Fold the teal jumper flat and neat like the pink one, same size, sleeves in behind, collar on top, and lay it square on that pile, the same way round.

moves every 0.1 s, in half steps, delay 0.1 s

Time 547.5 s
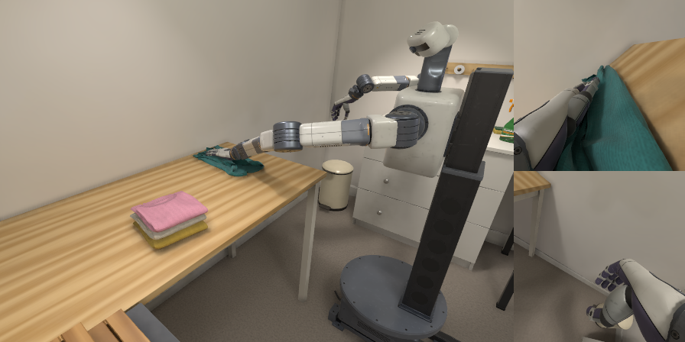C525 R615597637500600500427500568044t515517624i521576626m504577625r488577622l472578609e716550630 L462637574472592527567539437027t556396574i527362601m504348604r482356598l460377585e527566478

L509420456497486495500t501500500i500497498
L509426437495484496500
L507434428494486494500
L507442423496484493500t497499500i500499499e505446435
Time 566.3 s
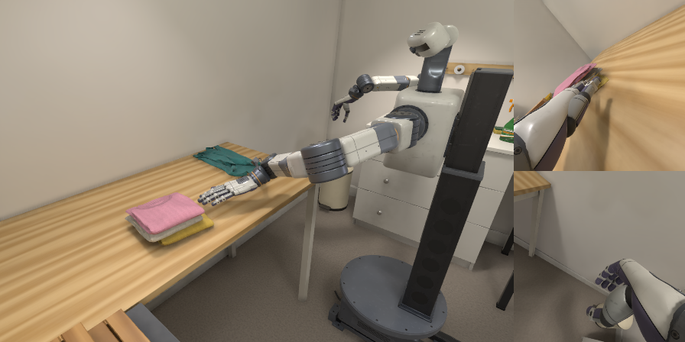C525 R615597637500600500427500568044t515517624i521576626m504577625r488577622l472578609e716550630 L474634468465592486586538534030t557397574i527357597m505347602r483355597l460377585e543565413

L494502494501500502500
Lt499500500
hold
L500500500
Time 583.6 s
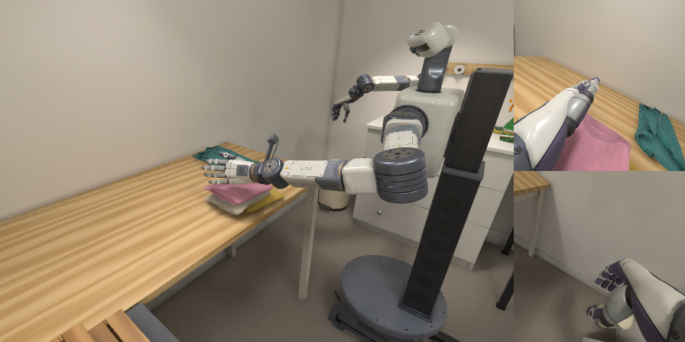C525 R615597637500600500427500568044t515517624i521576626m504577625r488577622l472578609e716550630 L483599475487547588599516506030t555396574i527356597m504347602r483358601l460377585e575556388

L477496458523514487500e476474514
L474494453527516487500e476490514
L475494452528518484500
L480498458529518483500
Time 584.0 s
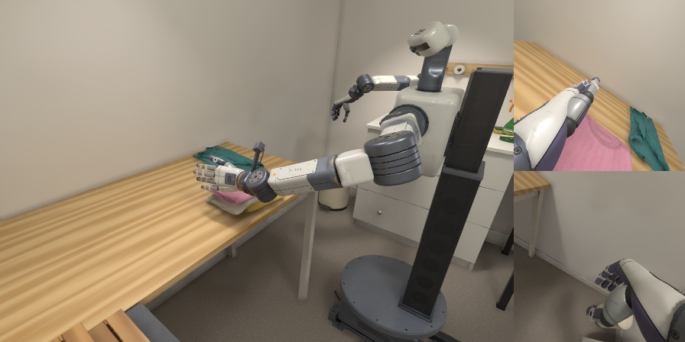C525 R615597636500600500427500568044t515517624i521576626m504577625r488577622l472578609e716550630 L478597466501531595600506497030t555396574i527356597m504347602r483358601l460377585e569553391

L485496467531516485500
L490502478529516486500
L496514486523514487500
L499532496513508491500
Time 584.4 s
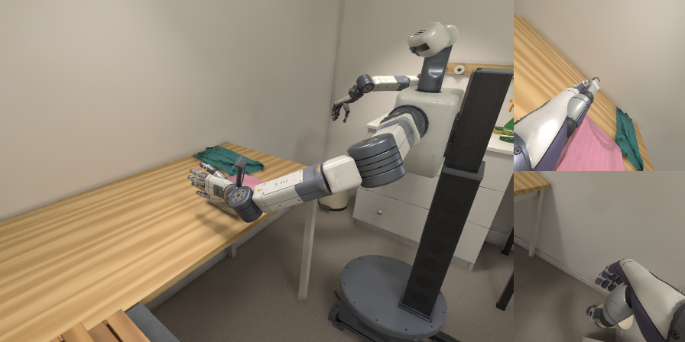C525 R615597637500600500427500568044t515517624i521576626m504577625r488577622l472578609e716550630 L476596460516509598599497484030t555396574i527356597m504347602r483358601l460377585e562558395

L503556501508504494500
L506576501505502497500
L506576501503502498500
L504564502503502498500
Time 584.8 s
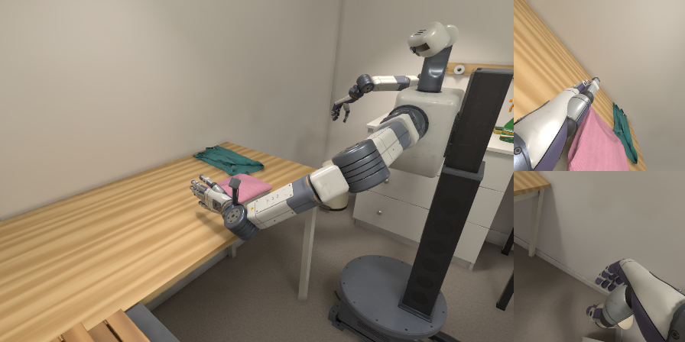C525 R615597637500600500427500568044t515517624i521576626m504577625r488577622l472578609e716550630 L477609459519503598598494481030t555396574i527356597m504347602r483358601l460377585e556563399

L504540502
L501514502
L501506502499500498500
Ll497501500
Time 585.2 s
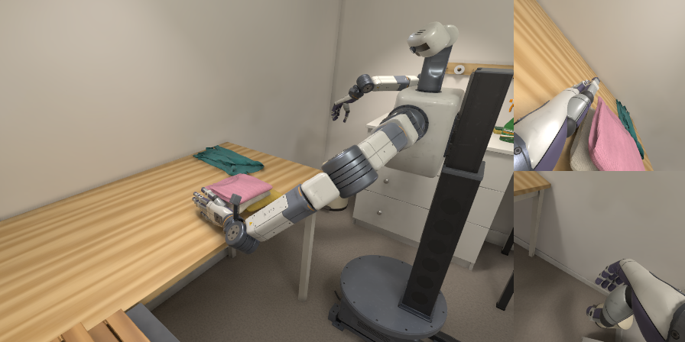C525 R615597637500600500427500568044t515517624i521576626m504577625r488577622l472578609e716550630 L477615460520501598598495480030t555396574i527356597m504347602r483358601l463377585e554566401

Ll496501500
L501498502
L502494503499500498500l495501501
L503490505l495502502
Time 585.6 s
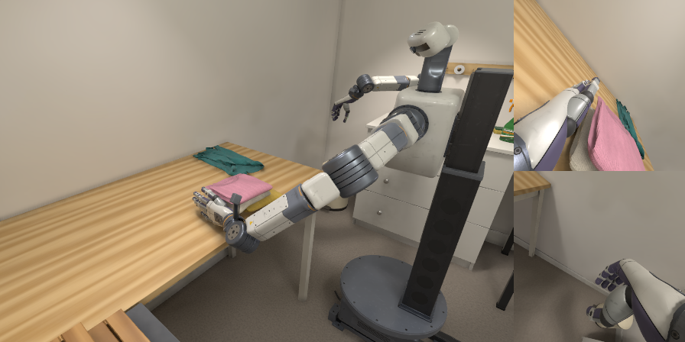C525 R615597637500600500427500568044t515517624i521576626m504577625r488577622l472578609e716550630 L477615460520502598598495480030t555396574i527356597m504347602r483358601l461377585e555565401

L505486504497500499500
L504488502l498500500
L500494500500500500500l501499499
Ll502499499
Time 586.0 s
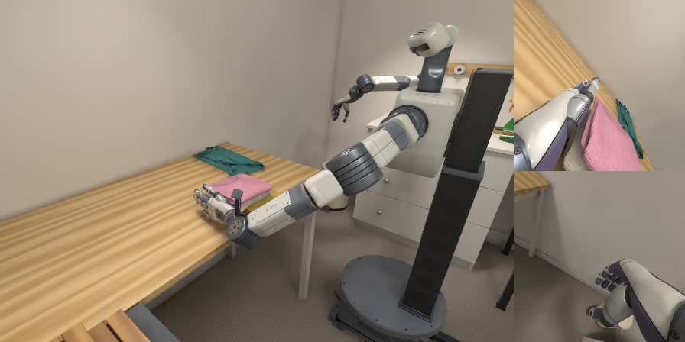C525 R615597637500600500427500568044t515517624i521576626m504577625r488577622l472578609e716550630 L478613460520503598598494480030t555396574i527356597m504347602r483358601l458378586e556564400

hold
hold
L502500503
L506500506
L510500508
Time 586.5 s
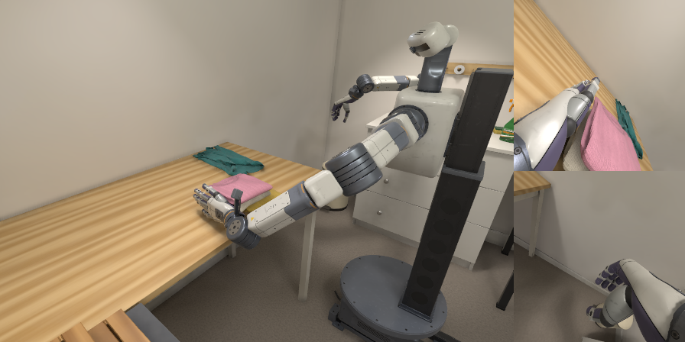C525 R615597637500600500427500568044t515517624i521576626m504577625r488577622l472578609e716550630 L478613461520503598598494480030t555396574i527356597m504347602r483358601l460378585e556564399

L511500509
L513498513501500502500
L514498514
L516500513
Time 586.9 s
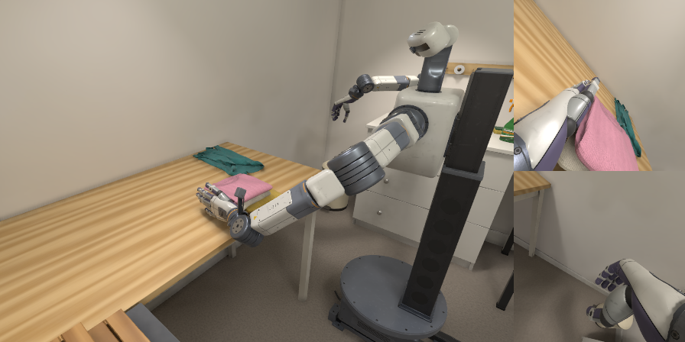C525 R615597637500600500427500568044t515517624i521576626m504577625r488577622l472578609e716550630 L481613463520502598598495480030t555396574i527356597m504347602r483358601l460378585e557563398

L516500513
L517500515
L517500515
L514500514499500503500
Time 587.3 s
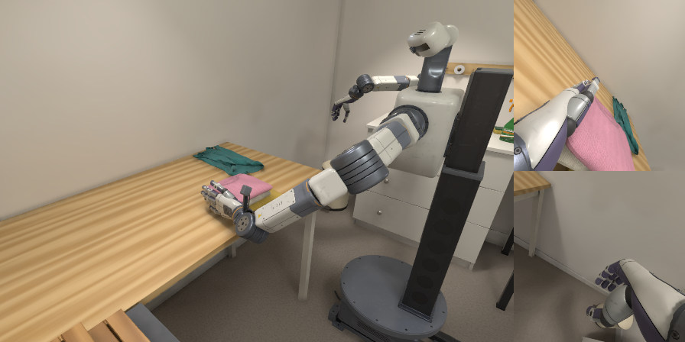C525 R615597637500600500427500568044t515517624i521576626m504577625r488577622l472578609e716550630 L484613467520502598598495480030t555396574i527356597m504347602r483358601l460378585e559561397

L513500513
L511500509r499498497
L510500508r499498496
L506500506r499497495l501500500
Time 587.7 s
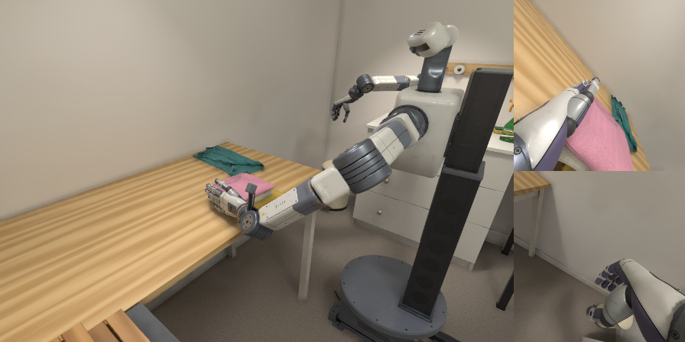C525 R615597637500600500427500568044t515517624i521576626m504577625r488577622l472578609e716550630 L487613469520503598598496481030t555396574i527356597m504347602r483357601l459378585e559560397

Lr499497495
L501500502t502500500r499497494
Lr499497494
Lt499500500r499497494
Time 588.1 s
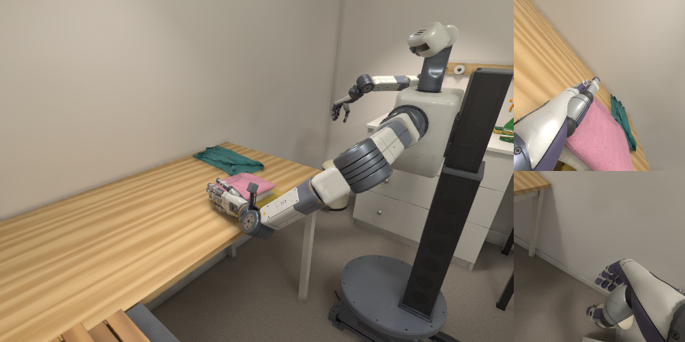C525 R615597636500600500427500568044t515517624i521576626m504577625r488577622l472578609e716550630 L487613469520503598598496480030t557396574i527356597m504347602r482356599l460377585e560560397

Lr499497494
L500500500502502499500r499497493l500500501
L499498498502504499500r500498496
L499496496502506499500r500500499
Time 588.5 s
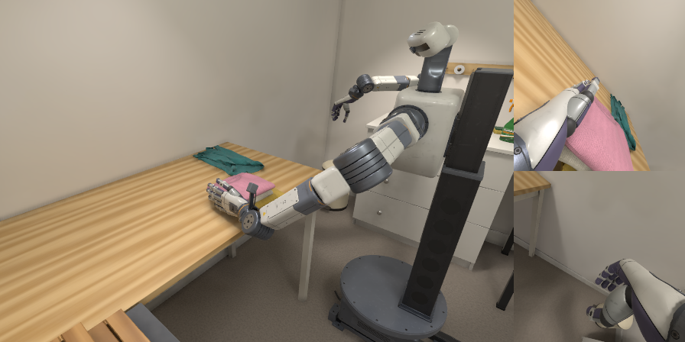C525 R615597637500600500427500568044t515517624i521576626m504577625r488577622l472578609e716550630 L487613469521503598598496479030t555396574i527356597m504347602r482354595l460377585e559561397

L498496494500508500500r501501502
L498498494500506500500
Lr500501502l500499499
Ll500500499
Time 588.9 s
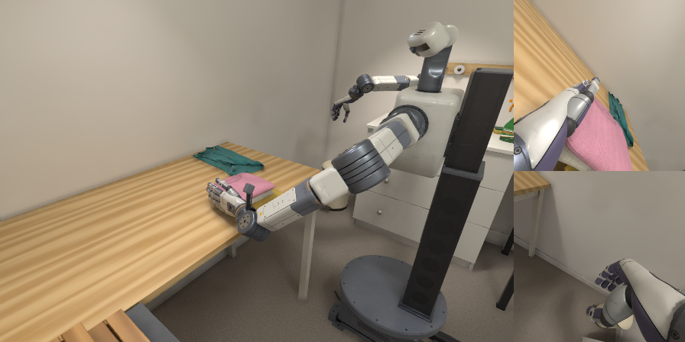C525 R615597637500600500427500568044t515517624i521576626m504577625r488577622l472578609e716550630 L487612468525502597597496475030t555396574i527356597m504347602r483355597l460377585e559561397

Ll500499498
Ll500500499
L500500500l500500501
L504498502
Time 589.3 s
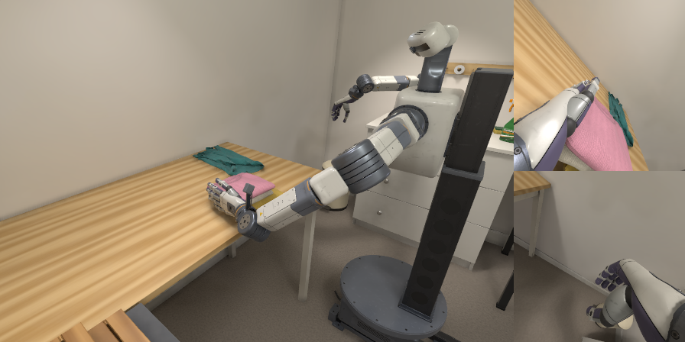C525 R615597637500600500427500568044t515517624i521576626m504577625r488577622l472578609e716550630 L487612468525502597597496475030t555396574i527356597m504347602r482355597l460376584e559561397

L506498506
L509498511
L513498513l501502502
L515498512500502500500
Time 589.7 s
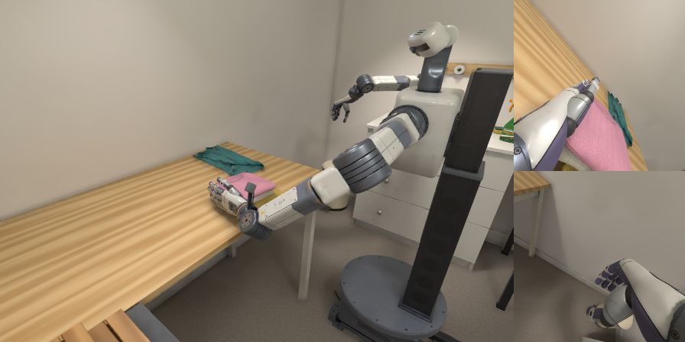C525 R615597637500600500427500568044t515517624i521576626m504577625r488577622l472578609e716550630 L489612470525502597597496476030t555396574i527356597m504347602r482355597l460377585e559560397

L516496513l501501501
L514496514l500500499
L514498514
L513498513l500500499
